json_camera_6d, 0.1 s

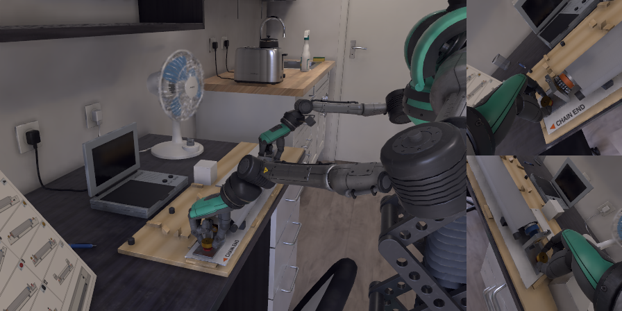R 121 26 1345, -9 95 31, -96 0 -28, 11, tips 14 30 124, 15 67 125, 7 45 64, -10 41 58, -21 41 52. L -54 188 880, -7 94 35, 90 21 -38, 9, tips 15 -31 124, 15 -67 125, 7 -44 67, -10 -41 59, -21 -40 54. Base. Camera 511, 0 -94 -33
{"right": {"position": [0.121, 0.026, 1.345], "rotation": [0.267, 0.321, -0.908, -0.960, 0.005, -0.281], "gripper": 0.011, "thumb": [0.014, 0.030, 0.124], "index": [0.015, 0.067, 0.125], "middle": [0.007, 0.045, 0.064], "ring": [-0.010, 0.041, 0.058], "little": [-0.021, 0.041, 0.052]}, "left": {"position": [-0.054, 0.188, 0.880], "rotation": [0.431, -0.283, 0.857, 0.900, 0.209, -0.383], "gripper": 0.009, "thumb": [0.015, -0.031, 0.124], "index": [0.015, -0.067, 0.125], "middle": [0.007, -0.044, 0.067], "ring": [-0.010, -0.041, 0.059], "little": [-0.021, -0.040, 0.054]}, "base": [0.000, 0.000, 0.000]}

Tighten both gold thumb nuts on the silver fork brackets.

{"right": {"position": [0.121, 0.025, 1.345], "rotation": [-0.009, 0.337, -0.942, -0.995, -0.092, -0.024], "gripper": 0.000, "thumb": [0.017, 0.042, 0.120], "index": [0.017, 0.051, 0.121], "middle": [0.007, 0.045, 0.063], "ring": [-0.011, 0.042, 0.057], "little": [-0.021, 0.042, 0.052]}, "left": {"position": [-0.054, 0.187, 0.880], "rotation": [0.664, -0.250, 0.704, 0.745, 0.292, -0.599], "gripper": 0.000, "thumb": [0.017, -0.046, 0.120], "index": [0.017, -0.052, 0.121], "middle": [0.007, -0.044, 0.065], "ring": [-0.010, -0.041, 0.057], "little": [-0.021, -0.040, 0.053]}, "base": [0.000, 0.000, 0.000]}
